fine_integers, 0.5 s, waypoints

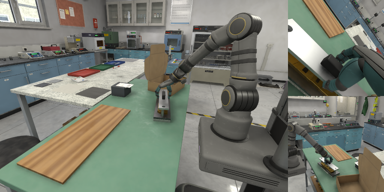R 391 -178 885, 1 0 -100, 98 19 1, 48, tips 12 8 104, 18 69 105, 4 69 105. Base. Camera 253 618 1224, 29 -88 -39, -95 -32 2
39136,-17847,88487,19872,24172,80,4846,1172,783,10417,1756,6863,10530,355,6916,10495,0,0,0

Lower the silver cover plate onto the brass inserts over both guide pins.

39037,-17803,88356,19866,24175,62,3347,1324,3085,10035,1759,5418,10335,403,6014,10286,0,10,1
